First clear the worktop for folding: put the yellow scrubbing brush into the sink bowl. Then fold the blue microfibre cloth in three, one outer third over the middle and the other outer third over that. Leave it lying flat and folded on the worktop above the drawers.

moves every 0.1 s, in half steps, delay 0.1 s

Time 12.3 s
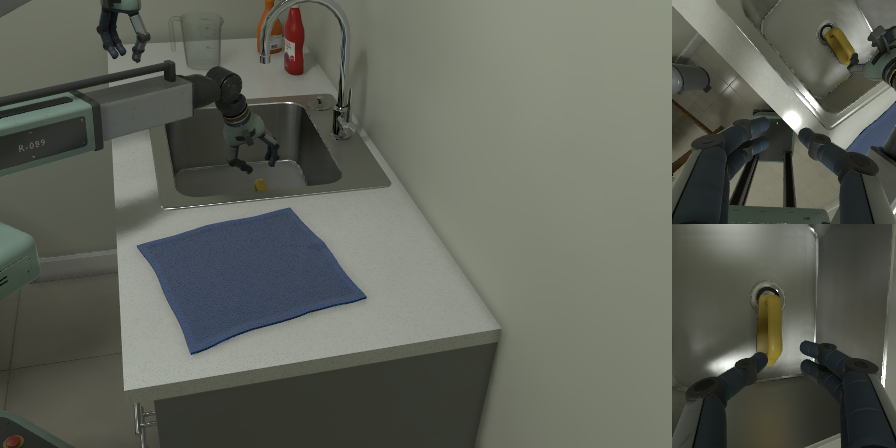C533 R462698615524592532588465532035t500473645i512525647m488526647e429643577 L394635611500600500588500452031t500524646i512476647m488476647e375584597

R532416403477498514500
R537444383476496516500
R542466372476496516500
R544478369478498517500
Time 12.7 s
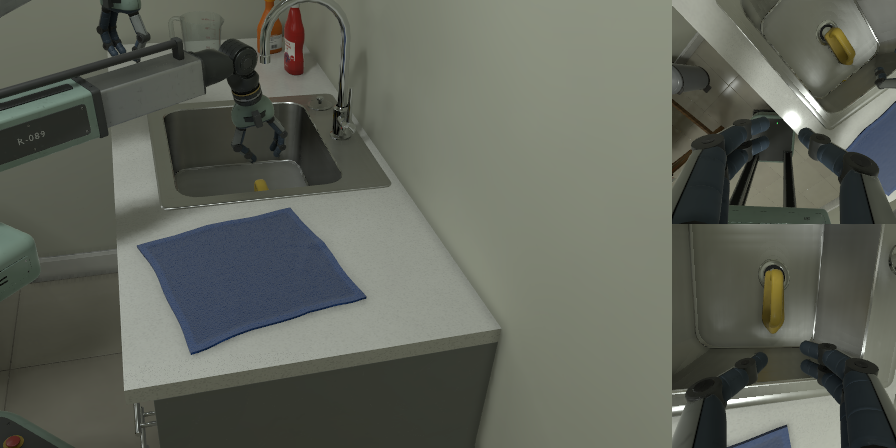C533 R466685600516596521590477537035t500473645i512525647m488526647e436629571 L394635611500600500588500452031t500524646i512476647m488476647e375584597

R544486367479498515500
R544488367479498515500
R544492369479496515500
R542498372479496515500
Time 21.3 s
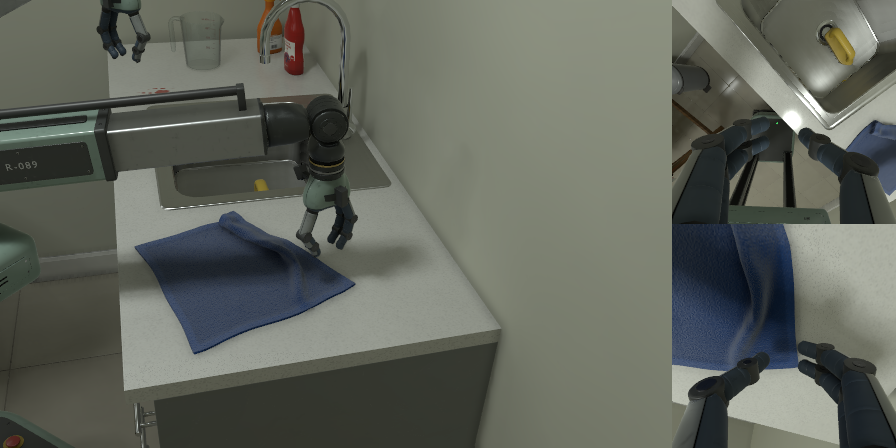C533 R503684512502600502573497569030t500476645i512523646m488523647e475624507 L395635611500600500588500452031t500524646i512476647m488476647e375583597

R520538489
R506524496
R500508500500500500500
hold
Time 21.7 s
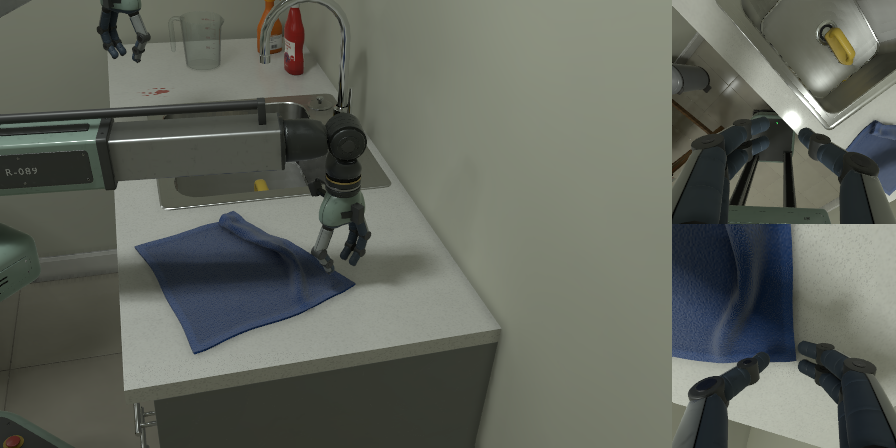C533 R508690509501600501572499570030t500476645i512523646m488523647e482629505 L395635611500600500588500452031t500524646i512476647m488476647e375583597

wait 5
R497496501
hold
hold
R496510490500498500500
R493524480
R493532480
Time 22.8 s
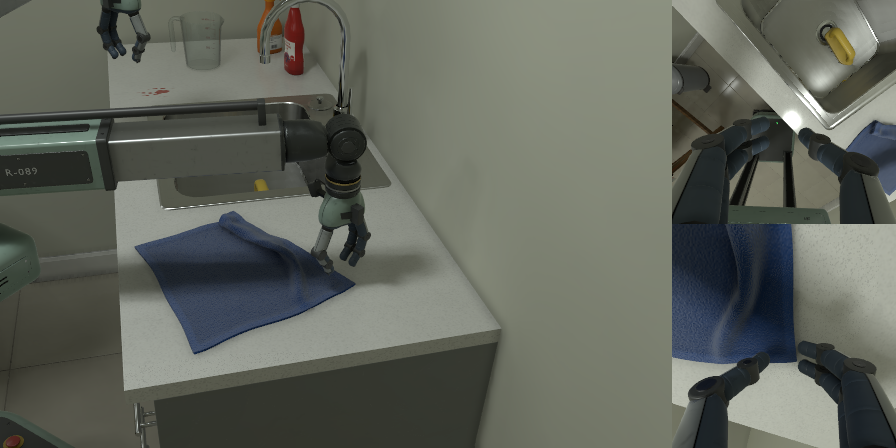C533 R508690509501600501571499570030t500476645i512523646m488523647e482629505 L395635611500600500588500452031t500524646i512476647m488476647e375584597

R495534487500498500500
R496530494
R499526497
R498518499
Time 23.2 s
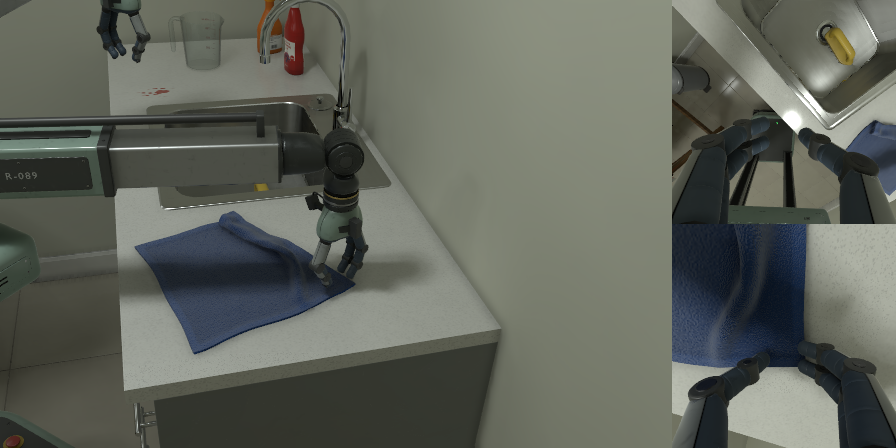C533 R507695506501600501571499571030t500476645i512523646m488523647e481634503 L395635611500600500588500452031t500524646i512476647m488476647e375584597

R498510499
hold
hold
R498502499t500504500i500496500m500495500
R496502498
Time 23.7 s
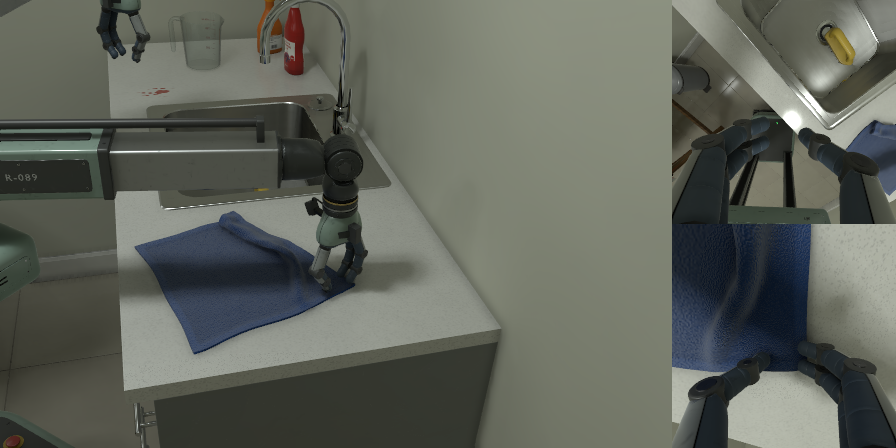C533 R507697506501600501571499571030t500476645i512523646m488523647e481636502 L394635611500600500588500452031t500524646i512476647m488476647e375584597

R495502496t500504500i500496500m500495500
R493502495t500504500i500496500m500495500
R493500495t500504500i500496500m500495500
R493500495t500504500i500496500m500495500
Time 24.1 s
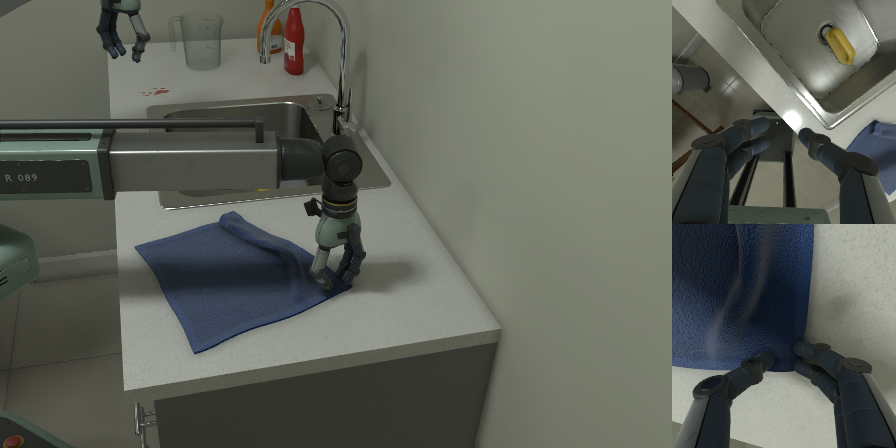C533 R506697506501600501571499571021t500480645i512519646m488518646e481636502 L394635611500600500588500452031t500524646i512476647m488476647e375584597

R493500495t500504500i500496500m500495500
R493500495t500504500i500496500m500495500
R493500495t500504500i500496500m500495500
R493500495501500498500t500504500i500496500m500495500
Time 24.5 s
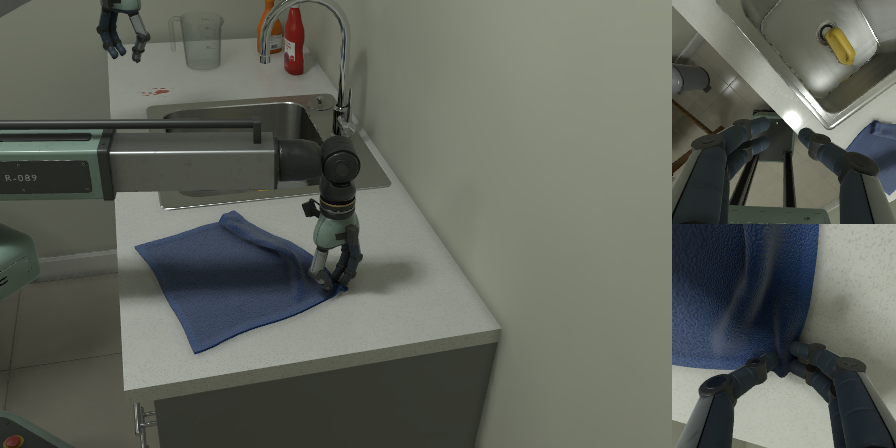C533 R505697505501600501571499571009t500486645i512514646m488511646e480636501 L394635611500600500588500452031t500524646i512476647m488476647e375584597

R493502495t500504500i500496500m500495500
R493502495t500504500i500496500m500495500
R493502495t500504501i500496501m500495500
R493502495t500504500i500496500m500494499
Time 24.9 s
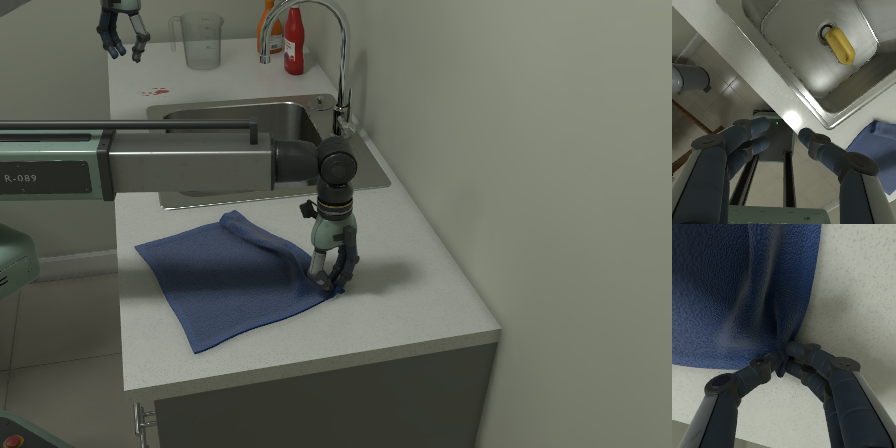C533 R505697504502600501570498571002t500489645i512510646m488508647e479636500 L394635611500600500588500452031t500524646i512476647m488476647e375583597

Rt500505500i500495500m500498499
R494502498t500501500i500494500
Ri500493499
Rt500506497i500494497m500493497
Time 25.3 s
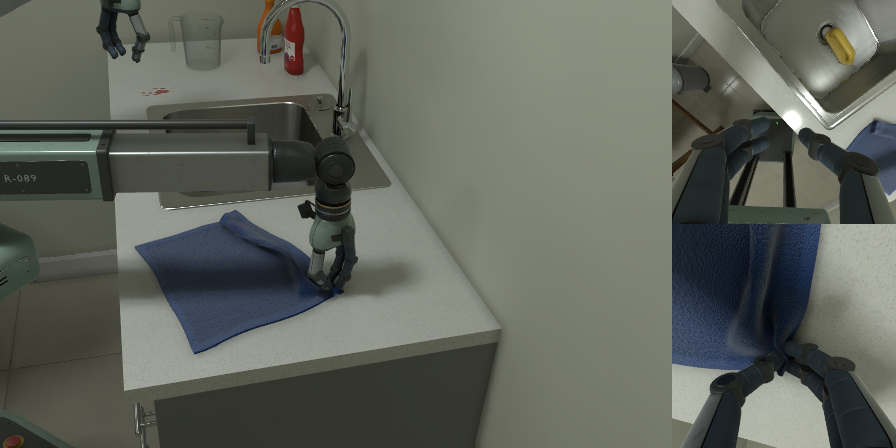C533 R504697503502600501570498571000t500491646i512508648m488508648e478636500 L394635611500600500588500452031t500524646i512476647m488476647e375584597

Rt500517492i500487494m500486494
Rt500526485i500480489m500479489
Rt500528483i500478488m500477488
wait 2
R495480496500502500500
R489452491501504498500
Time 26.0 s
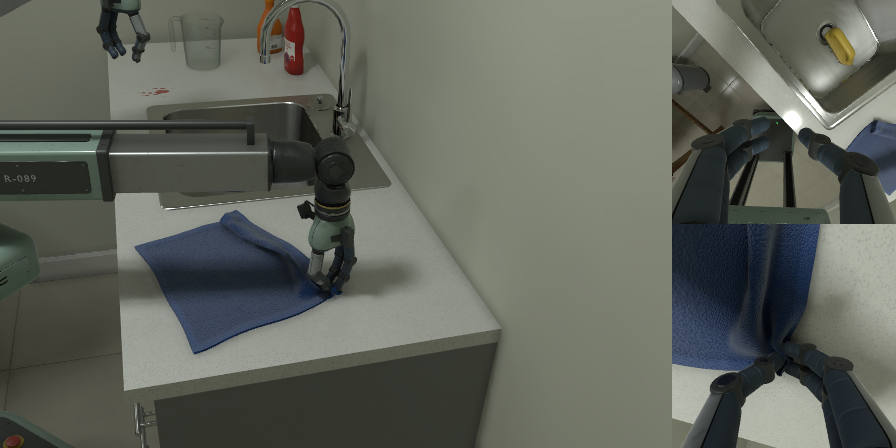C533 R504697503502600501571498571000t500492645i512506647m488506647e478636500 L394635611500600500588500452031t500524646i512476647m488476647e375583597

R479424478505508493500
R467408465507512488500
R451418447511520483500
R437442433515526478500
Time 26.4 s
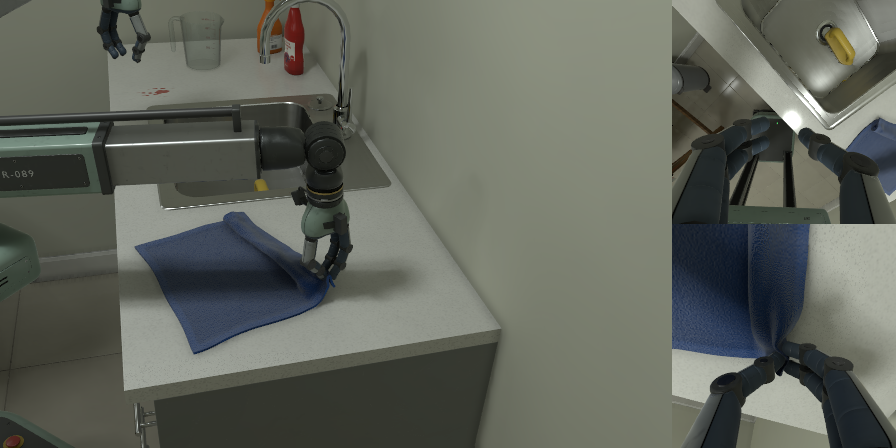C533 R501687500506600504573493568000t500493645i512506647m488506647e474628496 L395635611500600500588500452031t500524646i512476647m488476647e375583597

R431488426518530477500
R433530427518530477500
R445558440516524483500
R459566457512516488500
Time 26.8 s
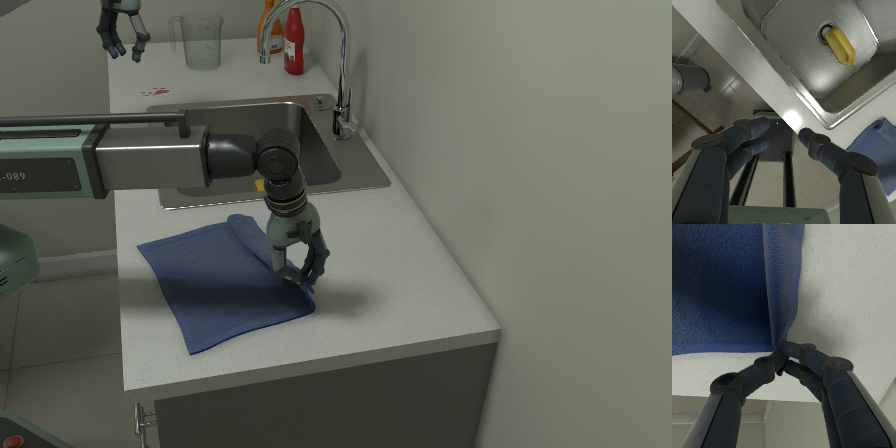C533 R491685489519598511581478554000t500493645i512506647m488506647e457626484 L394635611500600500588500452031t500524646i512476647m488476647e375583597

R474550474508510492500
R486530488
R493512495
hold
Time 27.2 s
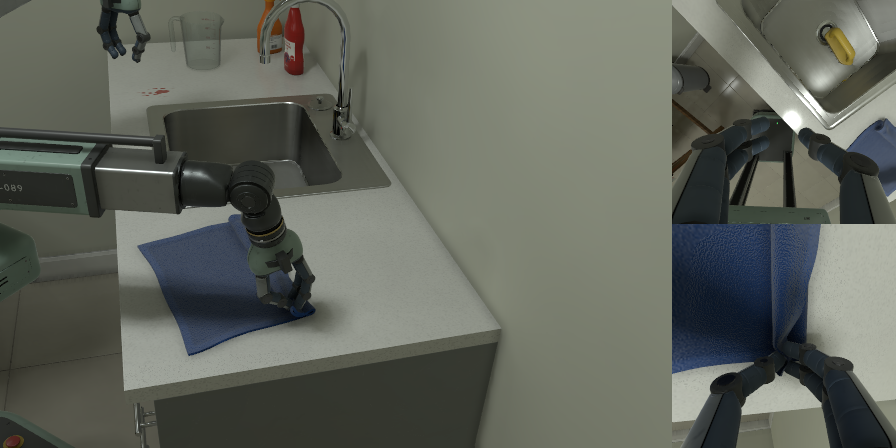C533 R487693484523596514583473549000t500493645i512506647m488506647e448634478 L394635611500600500588500452031t500524646i512476647m488476647e375583597

hold
hold
Rt500524485i500481489m500480489 L502506490500522500500i500501500m500501500
R499496502t500512492i500492494m500491494 L505512478500544500500
R499492502497500503500t500493499i500508499m500508499 L510522465500570500500
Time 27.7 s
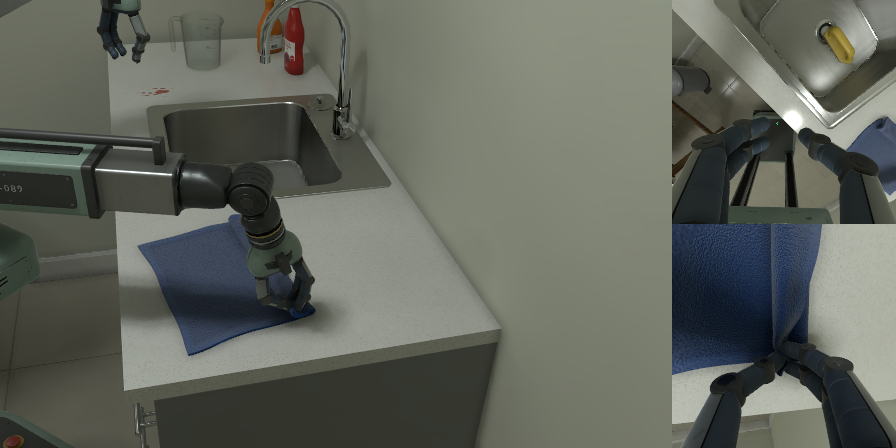C533 R487693484524596514583472549000t500493645i512506647m488507647e448634477 L395636610500600500585500448031t500525646i512477647m488477647e375584597

R500488500495500507500t500483501i500516500m500516500 L511526457500588500500
R500484500493500512500t500482502i500517501m500517501 L513530453500598500500
R502480501489500517500t500488501i500512501 L513530449500602500500
R501482503486500524500t500496500i500504500m500504500 L513530449500602500500
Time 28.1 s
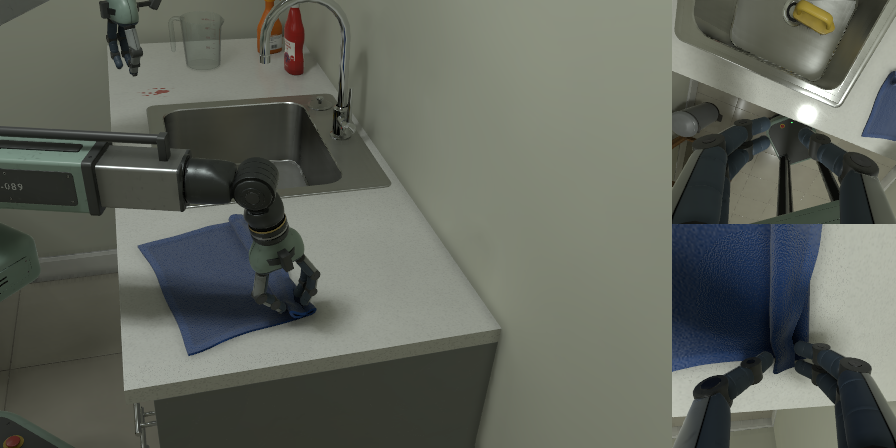C533 R487691484519598511584478549030t500476646i512523647m488523647e451632479 L397641602500600501548500412030t500525646i512477646m488477646e377588590

R503486503481500529500 L514530450498604499500
R502500505478500537500 L515530448497604501500
R501512503478500537500 L514532450497604501500
R487518495483500530500 L515532448500604500500
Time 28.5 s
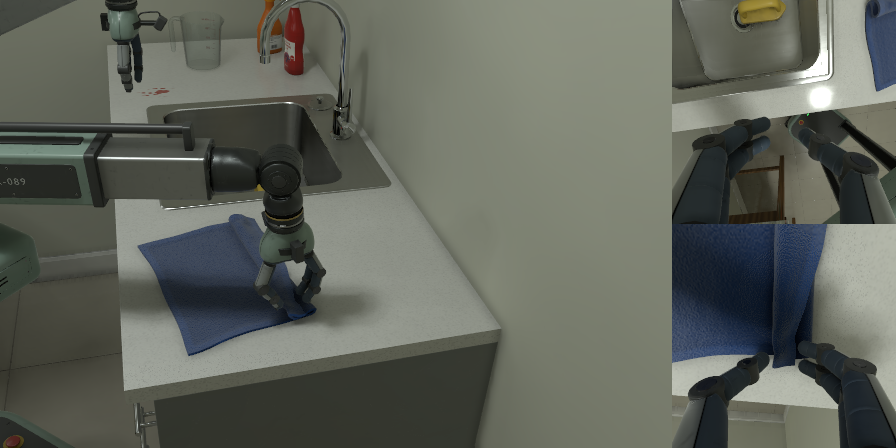C533 R488691484504600502586495551031t500475645i512523646m488523647e458630482 L399645595500600500501500400030t500525646i512477646m488477646e378591585

R470518483 L513530449500604500500
R454510475 L513530447500604500500
R444504468 L513530447498604499500
R440500467 L515532448498604499500
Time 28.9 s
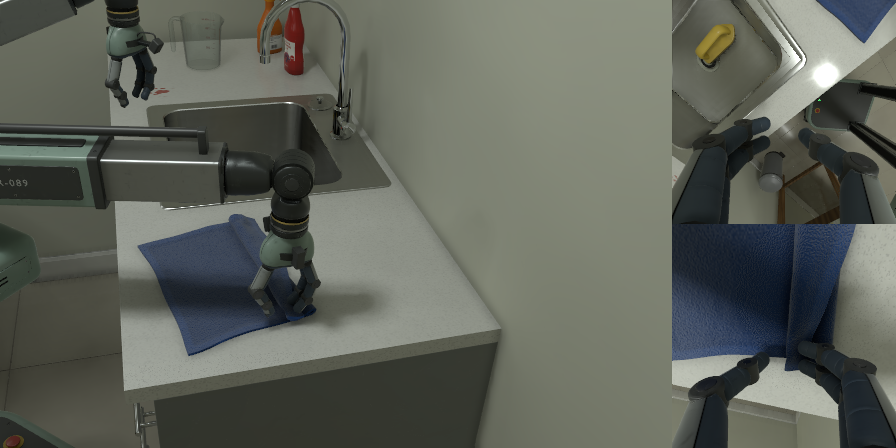C533 R483693482494600497586507551031t500475645i512523646m488523647e463633484 L402650587499600500448500415030t500525646i512477646m488477646e380596578

R438498466 L514530450498604499500
R438494466 L513530449500604500500
R438488466498504499500 L513532447500604500500
R441470469498526499500 L513532447500604500500
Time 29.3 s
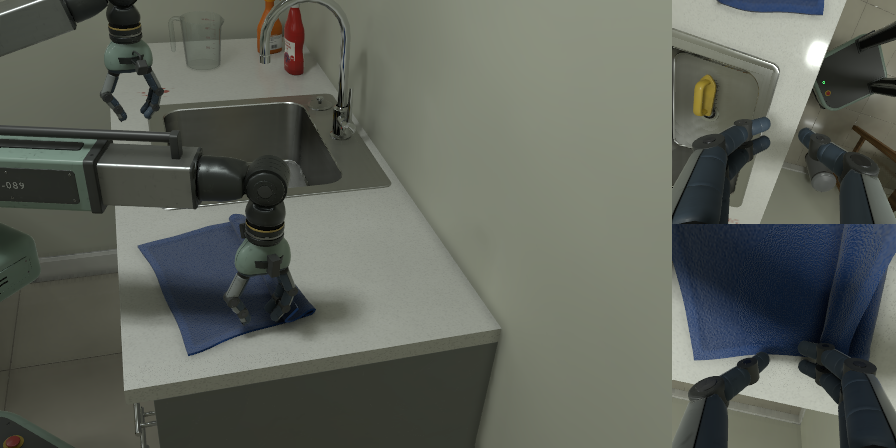C533 R474693476494600497586507551031t500475645i512523646m488523647e454633480 L404655579500600500411500455030t500525646i512477646m488477646e382600571

R446454473497554497500 L515532448498604499500
R453446476495582496500 L514530450498604499500
R459448479495602496500 L513532449497604501500
R464462483495612496500 L513532449498604499500
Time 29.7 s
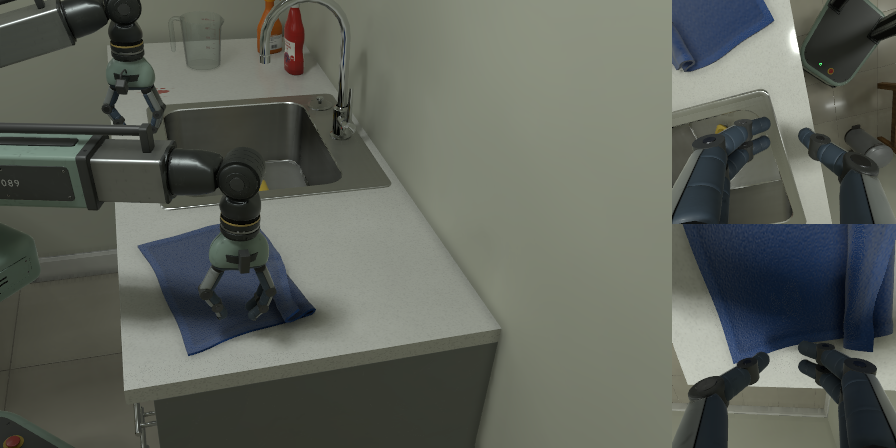C533 R466687472495600497597506524031t500475645i512523646m488523647e445629476 L406660570500600500400500509030t500525646i512477646m488477646e383604564

R471474486495618496500 L513530447498604499500
R474486489495620496500 L515530448498604499500
R478490491495620496500 L515530448500604500500
R478494491496620494500 L514532450500604500500
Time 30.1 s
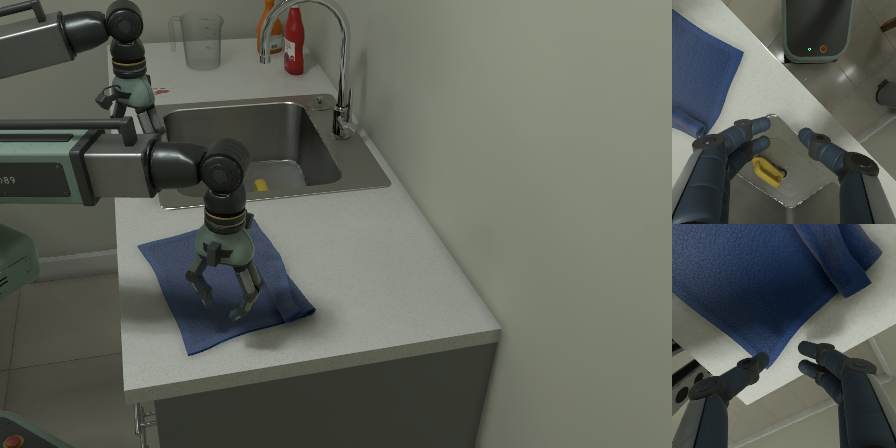C533 R461683469495600497593504463031t500475645i512523646m488523647e440625474 L409665562499600499420500560030t500525646i512477646m488477646e385609557

R480494492496622494500 L514532450498604499500
R480494492496622494500 L513532449498604499500
R479494493495622496500 L513532447498604499500
R479494493497620497500 L513530447498604499500
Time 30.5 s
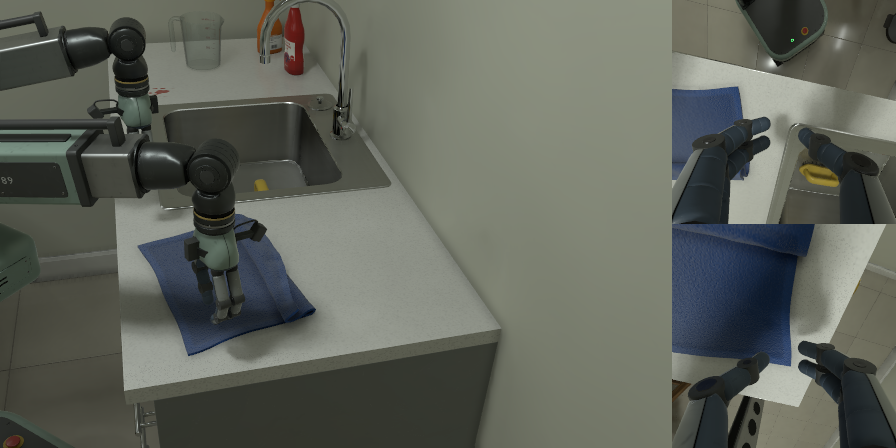C533 R459683468497600498552500414031t500475645i512523646m488523647e436624473 L411670554499600500464500593030t500525646i512477646m488477646e387613550

R477496493497620497500 L514530450498604499500
R478496491497622497500 L515532448498604499500
R478496491497622497500 L515532448498604499500
R480494492497622497500 L516536442498604499500
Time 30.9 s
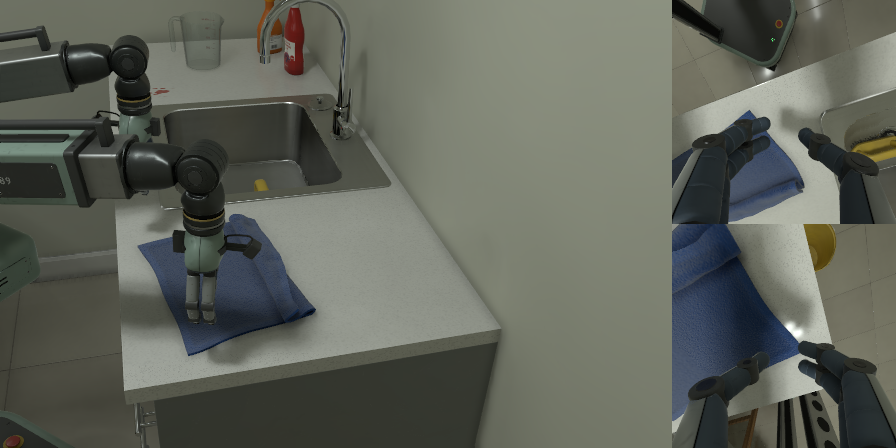C533 R455682466497600498490498401031t500475645i512523646m488523647e433624471 L414676546499600499519501598030t500525646i512477646m488477646e389617544

R480496492497620497500 L518542436498602499500
R480502492499620497500 L519550428498596499500
R480512492499614497500 L521554424498586499500
R484532496499588497500 L518550430500568500500
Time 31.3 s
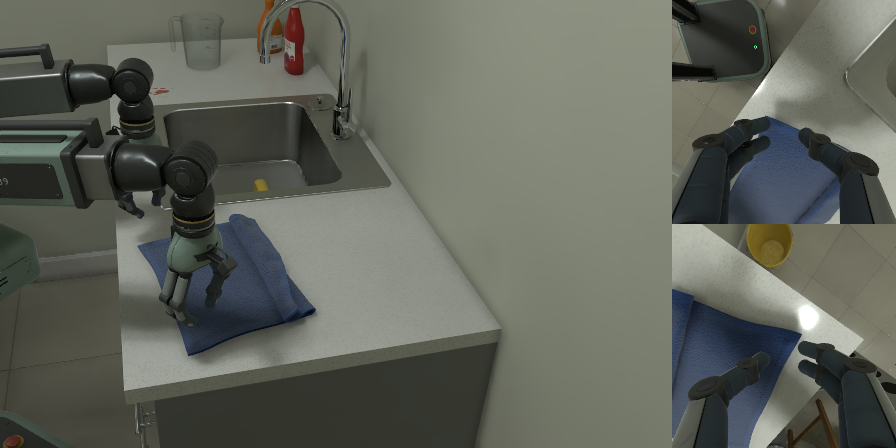C533 R452682465498600499432498427031t500475645i512523646m488523647e429624470 L417682535499600499566501575030t500525646i512477646m488477646e392623536

R490544498499554497500 L515542443500550500500
R494538500 L508526464500530500500
R496524500 L503514482498516499500
R497508501500504500500
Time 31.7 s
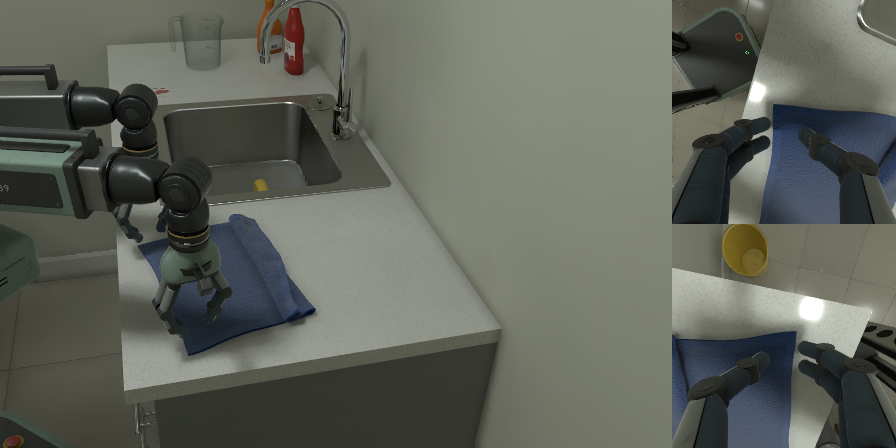C533 R451688464499600499413499450031t500475645i512523646m488523647e427628469 L419689527498600500584502554030t500525646i512477646m488477646e395629527

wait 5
L498498504
hold
L500498504
hold
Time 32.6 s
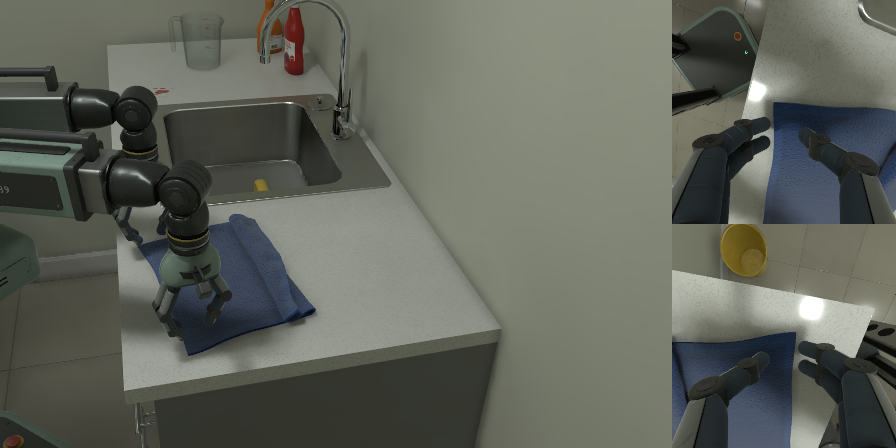C533 R451689464499600499413498451031t500475645i512523646m488523647e427629469 L419689526499600499585502553030t500525646i512477646m488477646e395629527

hold
hold
hold
R516496524502500496500 L522496509502500494500
R531494550502500494500 L548492515505502489500
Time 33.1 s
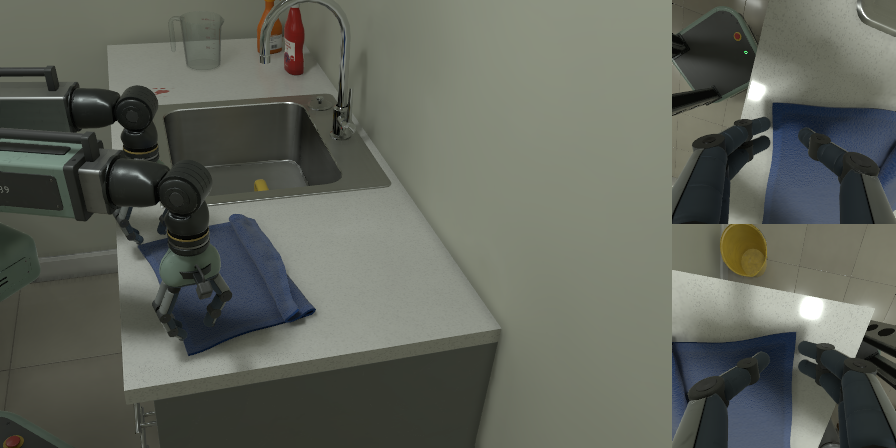C533 R451689464499600499413498451031t500475645i512523646m488523647e427629469 L419689527499600499585502553030t500525646i512477646m488477646e395629527

R554492579504498491500 L581488525506502481500
R567490599507498488500 L604486532508502475500
R575488611508498486500 L617484537508502471500
R578486619508498486500 L625484539510502472500
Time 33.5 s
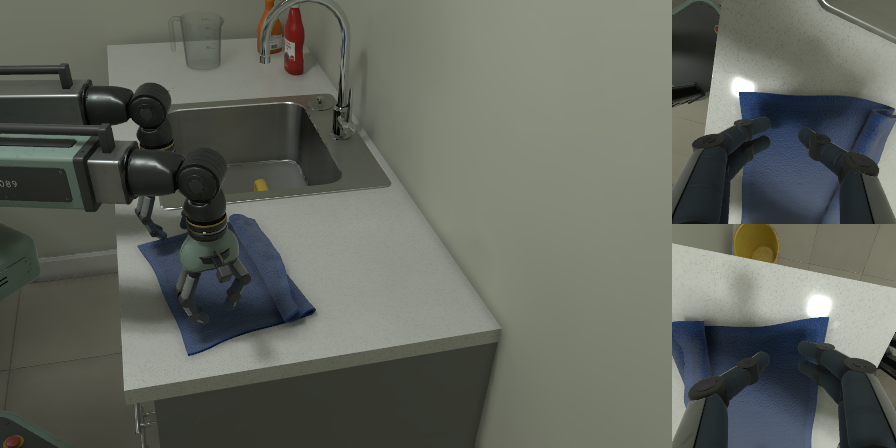C533 R459688476503600502413504451031t500475645i512523646m488523647e431629475 L432688530508600502585492552030t500525646i512477646m488477646e400628528

R580486620508498486500 L627484539510502470500
R582486621509498484500 L627484539510502470500
R586490616508498486500 L625488543508502464500
R590494611507498488500 L622492546508502460500
